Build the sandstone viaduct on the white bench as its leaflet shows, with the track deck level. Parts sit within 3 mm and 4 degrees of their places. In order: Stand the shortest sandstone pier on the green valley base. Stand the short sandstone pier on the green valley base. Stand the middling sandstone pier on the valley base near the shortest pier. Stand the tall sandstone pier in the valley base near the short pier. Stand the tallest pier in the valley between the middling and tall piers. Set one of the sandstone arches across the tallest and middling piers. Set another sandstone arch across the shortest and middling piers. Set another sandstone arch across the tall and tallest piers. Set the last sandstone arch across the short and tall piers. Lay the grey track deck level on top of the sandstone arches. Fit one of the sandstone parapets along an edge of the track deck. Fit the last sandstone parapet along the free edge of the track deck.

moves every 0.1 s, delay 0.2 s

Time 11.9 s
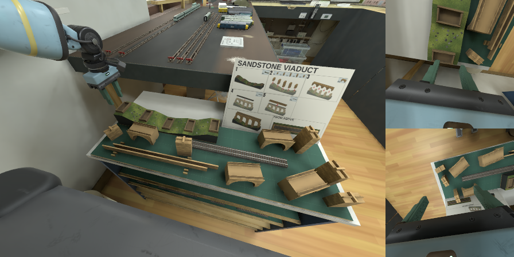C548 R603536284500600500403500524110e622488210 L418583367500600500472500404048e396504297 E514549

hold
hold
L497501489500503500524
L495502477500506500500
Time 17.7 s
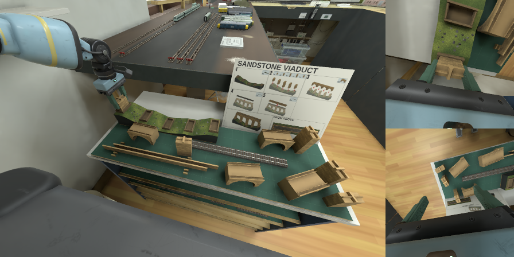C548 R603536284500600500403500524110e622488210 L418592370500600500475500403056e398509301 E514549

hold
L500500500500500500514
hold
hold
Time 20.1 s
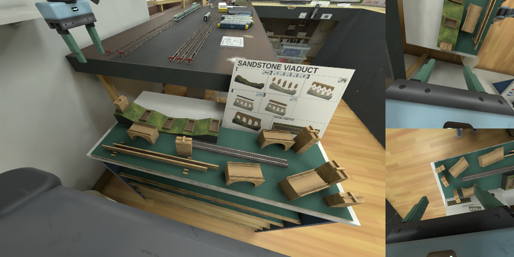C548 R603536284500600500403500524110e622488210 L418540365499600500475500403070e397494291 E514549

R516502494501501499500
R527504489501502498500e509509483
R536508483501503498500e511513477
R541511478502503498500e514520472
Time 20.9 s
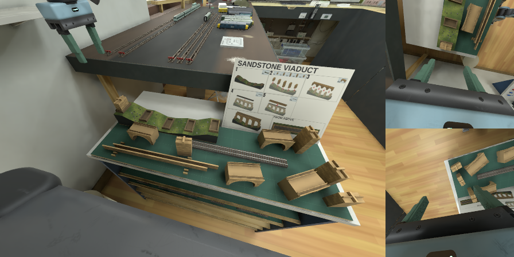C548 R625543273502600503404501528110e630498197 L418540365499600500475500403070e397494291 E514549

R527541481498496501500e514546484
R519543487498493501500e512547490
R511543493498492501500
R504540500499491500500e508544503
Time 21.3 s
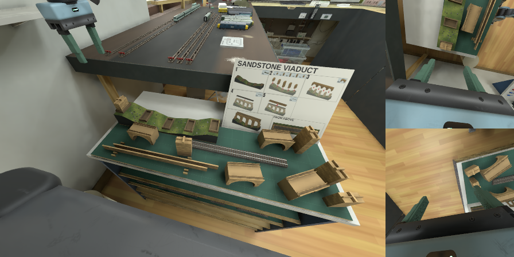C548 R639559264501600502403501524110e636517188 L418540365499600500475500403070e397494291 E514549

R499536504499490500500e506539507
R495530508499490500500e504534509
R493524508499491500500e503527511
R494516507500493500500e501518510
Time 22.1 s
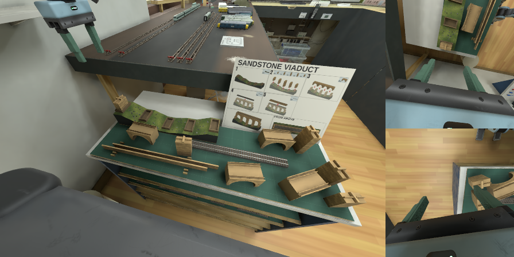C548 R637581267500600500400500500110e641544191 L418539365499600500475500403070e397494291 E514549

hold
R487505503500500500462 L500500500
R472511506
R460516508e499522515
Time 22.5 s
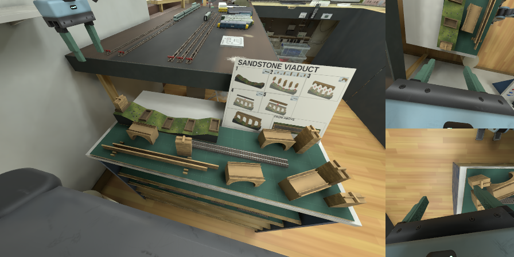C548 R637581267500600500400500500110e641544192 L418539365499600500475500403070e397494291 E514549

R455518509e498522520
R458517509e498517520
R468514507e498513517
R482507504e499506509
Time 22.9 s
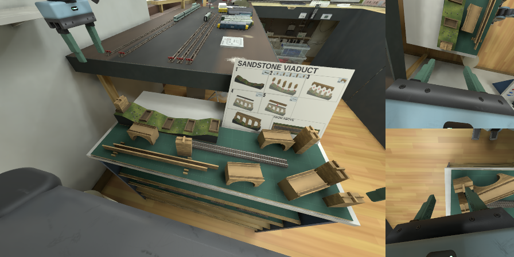C548 R619589271500600500400500500072e640553198 L418540365499600500475500403070e397494291 E514549

hold
hold
hold
hold
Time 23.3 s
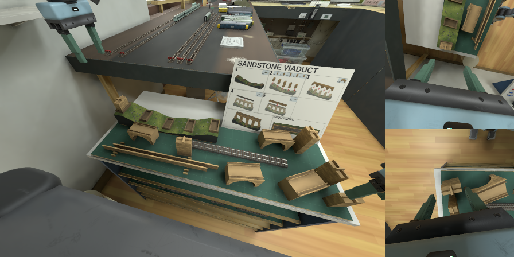C548 R613592273500600501400500500072e640557203 L418540365499600500475500403070e397494291 E514549

R499508501
R497516503
R497523503
R499524501
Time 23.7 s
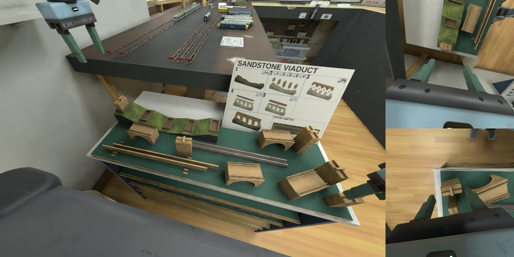C548 R613593273500600500400500500072e640557203 L418540365499600500475500403070e397494291 E514549

R500522500
R501516500
R500510500
R500506500
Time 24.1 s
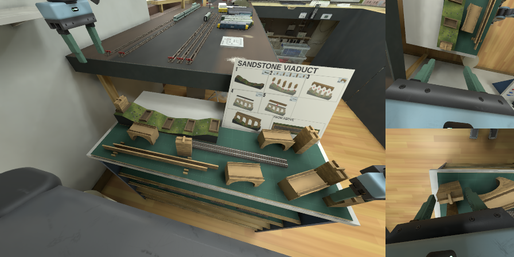C548 R612604274500600500400500500072e639559202 L418540365499600500475500403070e397494291 E514549

hold
hold
R500500500500500500476
hold
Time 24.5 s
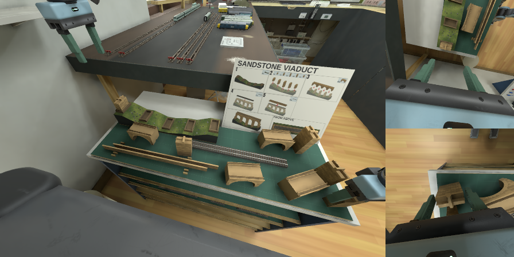C548 R612606274500600500400500500072e639560201 L418540365499600500475500403070e397494291 E514549

hold
hold
R500499500
R500495500
R500490500500500500490
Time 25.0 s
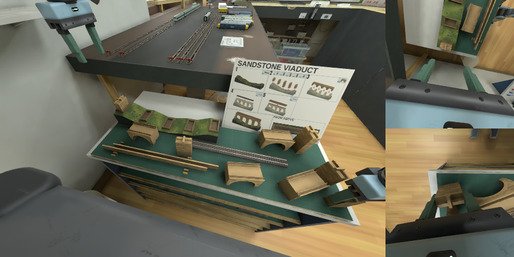C548 R612606274500600500400500500056e639560201 L418540365499600500475500403070e397494291 E514549

R500480500500499500500
R499469500500498500500
R497457501500495500500e501492513
R494450505500491500500e502487519
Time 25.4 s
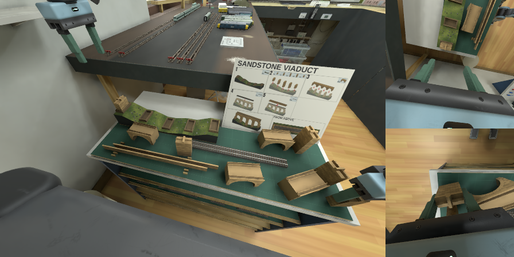C548 R612603273500600500400500499056e639559202 L418540365499600500475500403070e397494291 E514549

R484453513500486501500e500489532
R473462521499482501500e496493546
R464476529499481500500e491495554
R459489534500481500500e487494554
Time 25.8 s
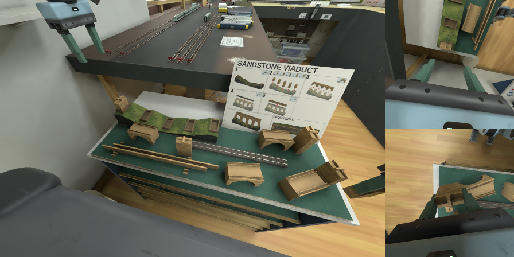C548 R609582276500600501401500486056e640555211 L418540365499600500475500403070e397494291 E514549

R456499535501481500500e485491549
R455503535501481500500e484487545
R455504535501481500500e482482542
R455505535500481501500e479480541
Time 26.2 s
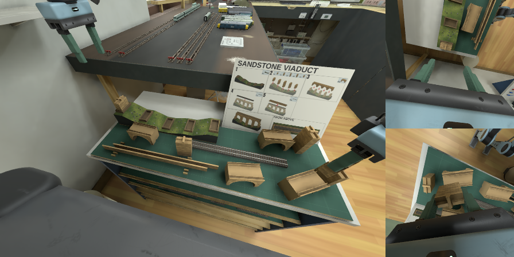C548 R592576289500600500409500458056e635552233 L418540365499600500475500403070e397494291 E514549

R456505535501481501500e476477539
R456506535501481501500e472477538
R456505535501481501500e468485538
R455505535501481501500e463495538
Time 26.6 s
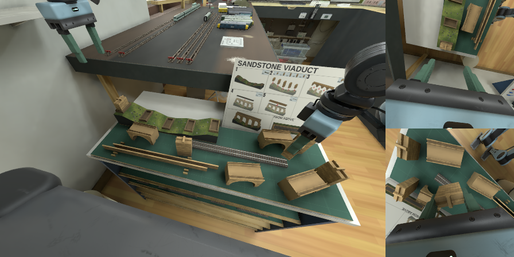C548 R573578304500600500425500434056e626543251 L418540365499600500475500403070e397494291 E514549

R456506535501481500500e460500536
R455505536501481500500e456499534
R455506535500481501500e454501531
R455505536501482501500e451500528
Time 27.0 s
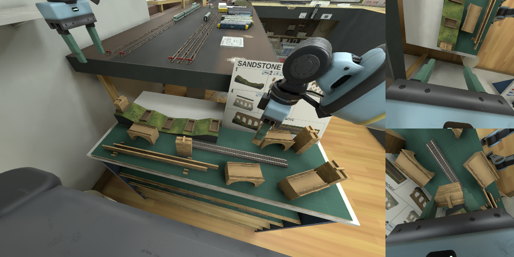C548 R554580319500600500446500416056e610539268 L418540365499600500475500403070e397494291 E514549

R456507535501485500500e450500523
R458508534501489500500e446500521
R466511528501494501500e456502514
R476512519501497501500
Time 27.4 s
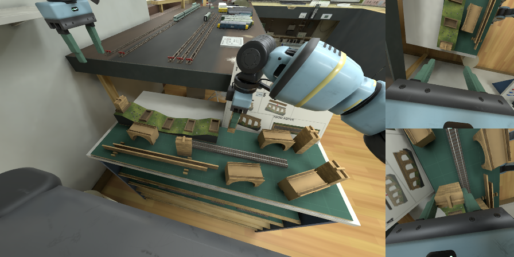C548 R537582333500600500468500405056e589539280 L418540365499600500475500403070e397494291 E514549

R488509510
hold
hold
R500500500
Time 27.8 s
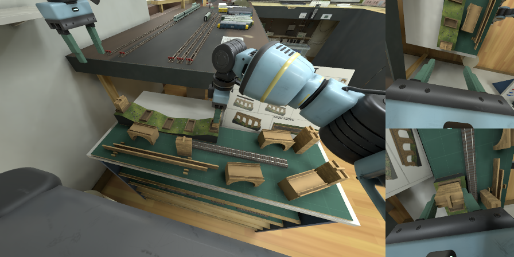C548 R523586343500600501476501403056e574540284 L418540365499600500475500403070e397494291 E514549

hold
R498503499
R498506499
R498508499
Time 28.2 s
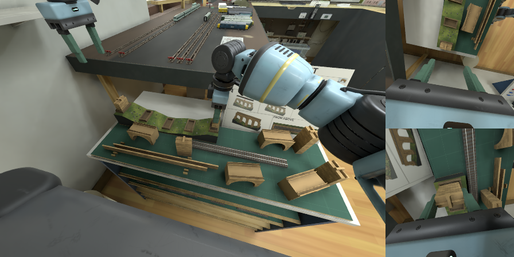C548 R523587343500600501476501403056e574540285 L418540365499600500475500403070e397494291 E514549

R499508499
R500508500
R501507500
R500506500
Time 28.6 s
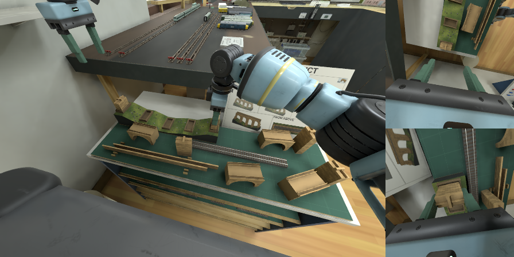C548 R523590343500600501476501403056e574542285 L418540365499600500475500403070e397494291 E514549

R500505500
hold
hold
R500501500500499500514 L513500499
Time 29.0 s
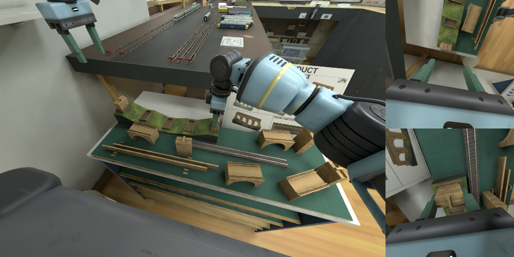C548 R523592343500600501476501403056e574543284 L418540365499600500475500403070e397494291 E514549

R500500500 L528500497
R500494500500500500500 L542500496e514497506
R501485499500501500500 L550500496e517500510
R504473497 L553500497e519504513
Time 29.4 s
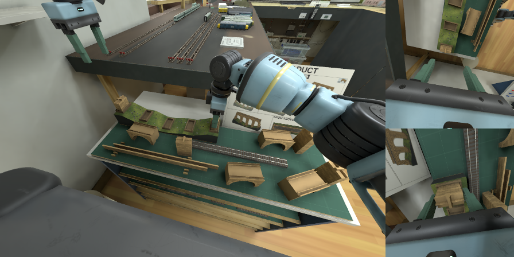C548 R523593343500600501477501403069e574543285 L424540364499600500475500403070e399493292 E514549

R509466493 L552500497e521504514
R517474487 L545500497e519505512
R523486482500501500500 L538500497e515509513
R526494479500501500503 L534500498e511520517
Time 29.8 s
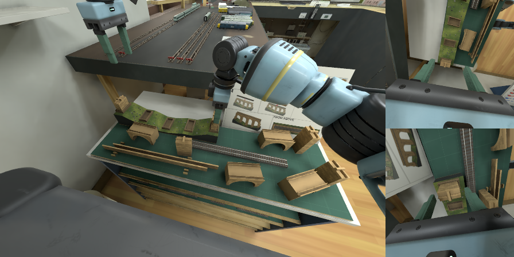C548 R524584342500600501476501403070e576538284 L443540363499600500475500403070e407494297 E514549

R523496481500501500500 L530500498501501500500e509530522
R520499484499501500500 L522500499e507535521
R518500485499501500500 L512499500e505531516
R518500485 L505499500500500499500e503517509
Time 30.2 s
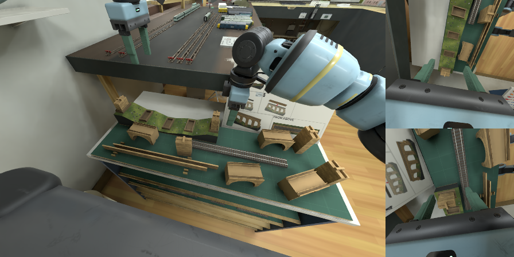C548 R534578333500600502475502403073e590537280 L460540362499600500475500403070e413502304 E514549

R517499486500501500500
R511499490
R504501496
hold
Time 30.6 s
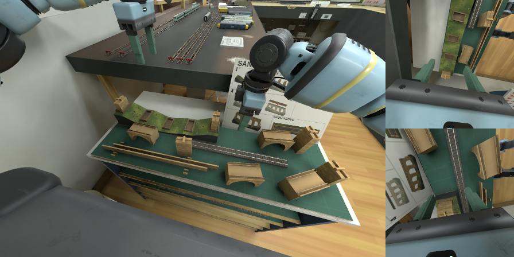C548 R542578327500600501474501404073e599538275 L463540362499600500476500403070e414510308 E514549

hold
hold
hold
B500500502
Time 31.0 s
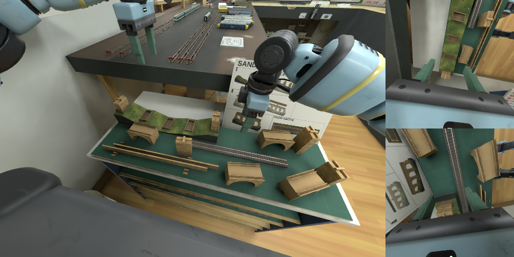C548 R543578326500600501473501404073e600539275 L463540362500600500475500403070e414510308 E514549

B501501511
B503503525
B505505540
R499500501 L498501501 B506506553
B507507562
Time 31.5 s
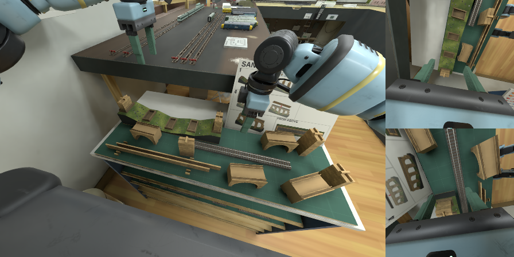C548 R543578326500600501473501404073e599539277 L463540362499600500475500403070e412510308 E514549

B507508569
B508509573
B508509573
B507509570
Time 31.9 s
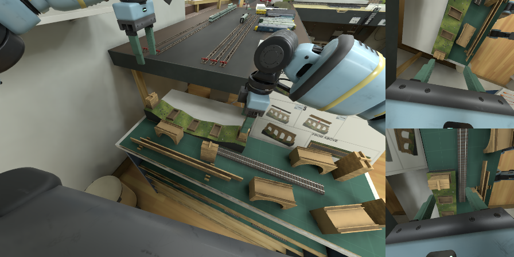C548 R543578326500600501473501404073e598538278 L463540362499600500475500403070e411510306 E514549

B507508564
B506506555
B504505542
B503503529
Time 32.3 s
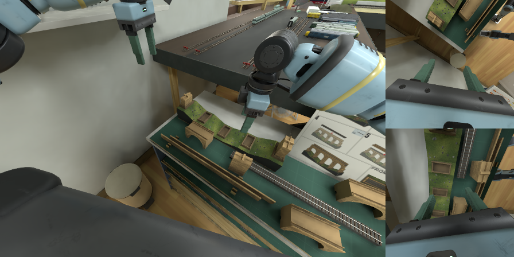C548 R543578326500600501473501404073e600538275 L463540362500600500475500403070e414510308 E514549

B502501514
hold
hold
hold
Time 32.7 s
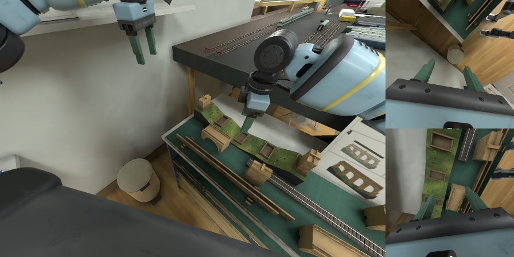C548 R544578326500600501473501404073e601538275 L463540362500600500475500403070e415510308 E514549

hold
hold
hold
hold
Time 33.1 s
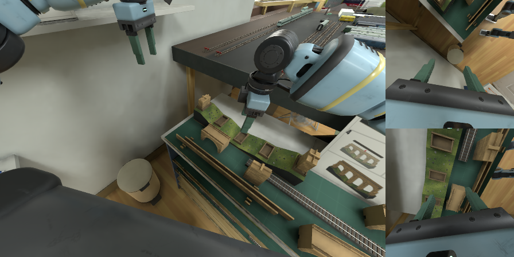C548 R543578326500600501473501404073e600539275 L463540362500600500475500403070e414510308 E514549

E496500
E477501
E445502
E412503
E389503
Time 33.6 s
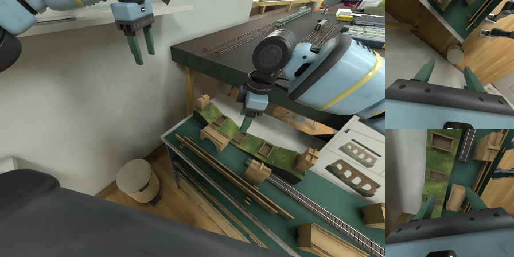C548 R541578327500600501476501403073e599538277 L460540361500600500478500403070e412510306 E513549

E383503
E397503
E427502
hold
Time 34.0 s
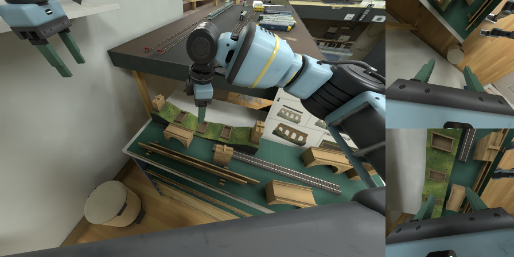C549 R499578336500600501517501401073e572538313 L411540334500600500519500402070e390510265 E489550

hold
hold
hold
hold
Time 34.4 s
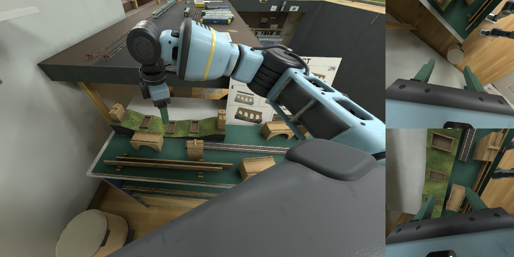C549 R474578333499600501540501408073e550538328 L389540310500600500542500409070e385510237 E475550

hold
R502500500
R514500498
R529501495
R543501493500501500500
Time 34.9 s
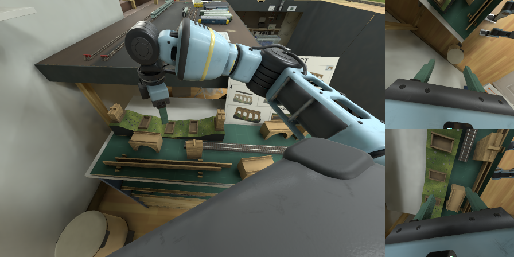C549 R473578332499600501541501409073e550538329 L388540308500600500543500410070e385510236 E474550

R551501492
R555501491500502500500
R556501491e556501493
R556501491499502499500e556498489
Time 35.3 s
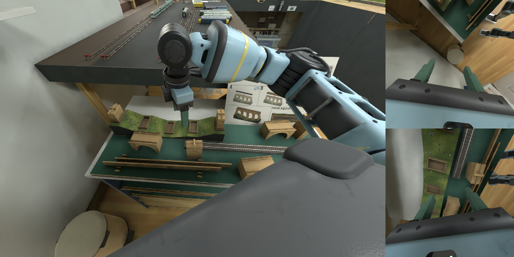C549 R492578329499600501540502408073e566540330 L388540308500600500543500410070e384510236 E474550

R555501491499503499500e553501486
R555502491499503499500e553502482
R556501491500502499500
R555499491500502500500
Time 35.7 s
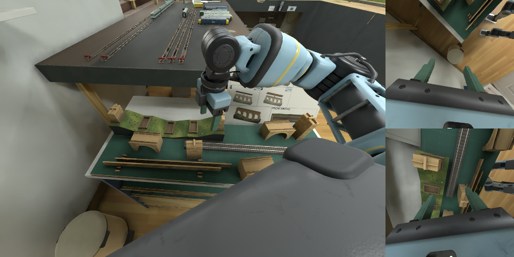C549 R516579325499600501536501407073e590540325 L388540308500600500543500410070e385510236 E474550

R555501491499503500500
R555502491499503499500
R555501491500502499500
R555501491500502500500
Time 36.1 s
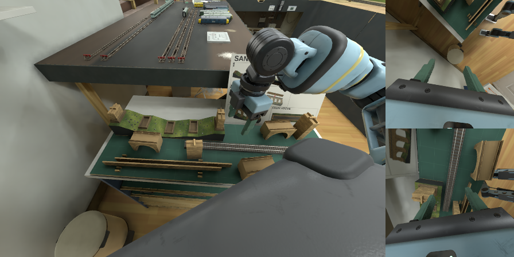C549 R540579321499600501533501406073e613541313 L388539308500600500543500410070e385510236 E474550

R555501491500503500500
R555501491500503499500
R555500491500502499500
R555500491500502499500
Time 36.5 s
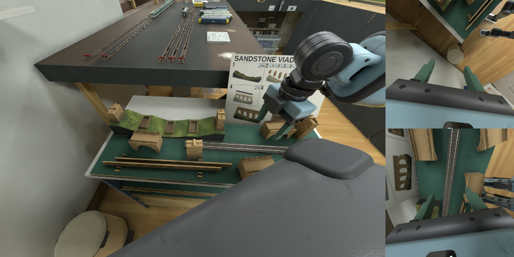C549 R564579318499600501529501404073e633539291 L388539308500600500543500410070e385510236 E474550

R555501491500503500500e518498440
R555501491499503500500
R555501492500502500500
R555502492500502499500
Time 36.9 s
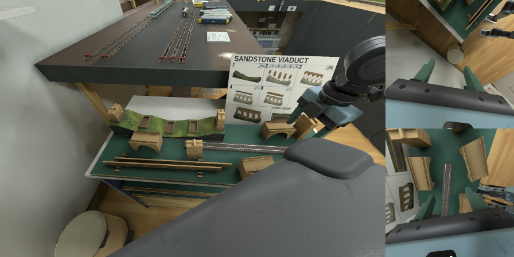C549 R588580314499600501526501403073e644537265 L388539308500600500543500410070e385510236 E474550

R554502491500502499500e501499455
R554506491500502499500e498502463
R551510492e497502469
R539516494e497502479
